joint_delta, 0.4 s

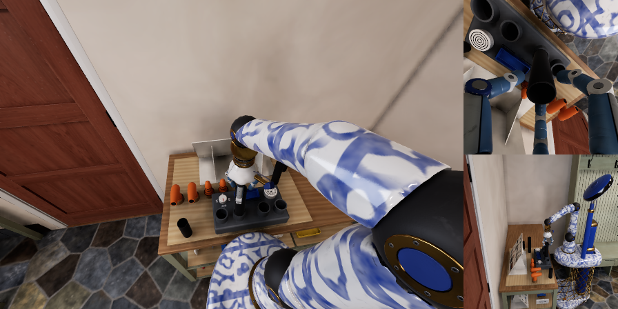R joints -29 -12 -15 131 -3 61 -84, 321 55 274, 0 1 -100, -16 99 1, 52, tips 0 -34 146, 29 17 147, -30 17 147. Torso joints 534. Base. Camera 19 138 779, 68 -11 -73, -16 -99 0

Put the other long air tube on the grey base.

R525480497426496591554501t500499500i500500500m500500500
